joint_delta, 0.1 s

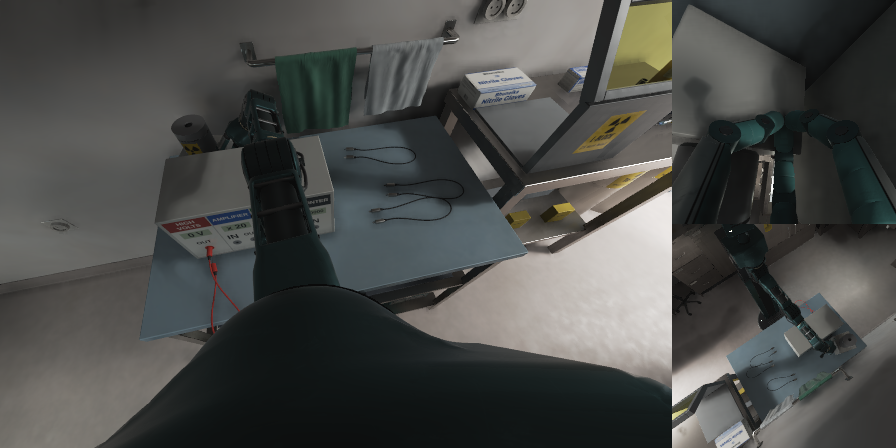R joints -4 72 14 29 -53 -162, 710 180 101, -12 65 -75, -97 10 24, 1, tips 0 -9 153, 9 5 153, -6 4 152. Torso joints 584. Base. Camera 92 -20 663, 50 -11 -86, -22 -98 0

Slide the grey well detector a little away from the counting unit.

R496502499503504504513t500501499i499499499m481511507 B500500500
